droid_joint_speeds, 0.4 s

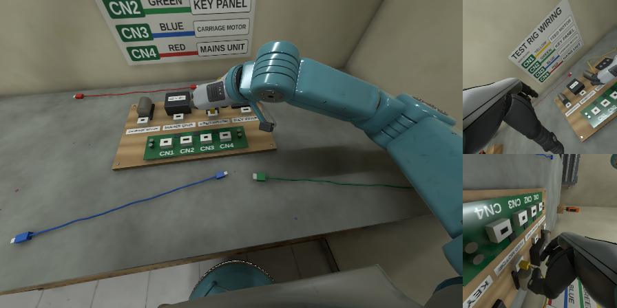R joints 91 31 -67 118 46 -62 -22, 600 -9 865, 74 0 -67, 0 100 0, 9, tips 18 30 106, 18 64 108, 7 43 74. L joints 139 46 -59 110 93 -115 63, 476 216 1105, 0 0 -100, -100 0 0, 72, tips 15 12 123, 15 -106 124, 6 -44 74. Torso joints 104. Base. Camera 238 -11 1140, 56 -8 -83, -15 -99 0

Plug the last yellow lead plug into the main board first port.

[0.40, 0.03, 0.28, -0.40, 1.01, -0.29, -0.29, 0.91, 0.000, 0.000, 0.000, 0.000, 0.000, 0.000, 0.000, 0.000, 0.000, 0.00, 0.00, 0.00, 0.00, 0.00, 0.00, 0.00, 0.25, 0.000, 0.000, 0.000, 0.000, 0.000, 0.000, 0.000, 0.000, 0.000, 0.000, 0.000, 0.000, 0.000]
